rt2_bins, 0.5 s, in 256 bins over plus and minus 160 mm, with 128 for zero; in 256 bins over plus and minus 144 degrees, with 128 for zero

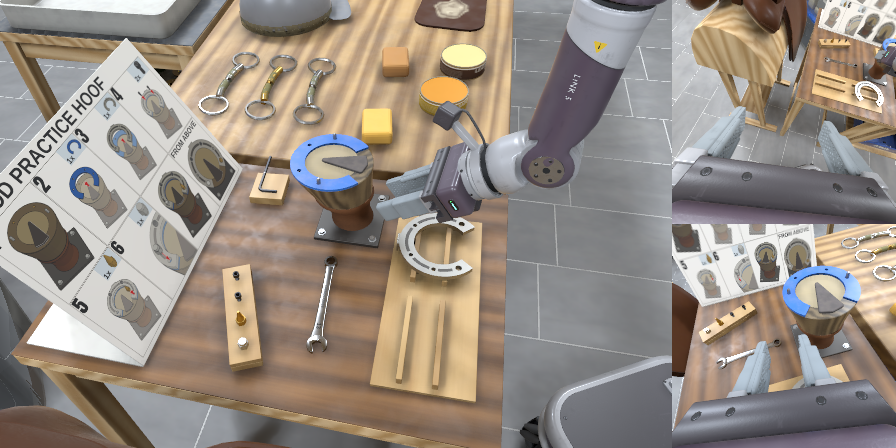R 570 -265 150, 66 -49 -57, -60 -80 1, 38. L 358 203 297, 69 -28 -67, -37 -93 0, 94. Base. Camera 776 242 699, -16 -66 -74, -96 29 -5

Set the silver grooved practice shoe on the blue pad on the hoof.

0 92 166 85 128 128 123 152 128 128 128 128 128 128 0 128 128 128
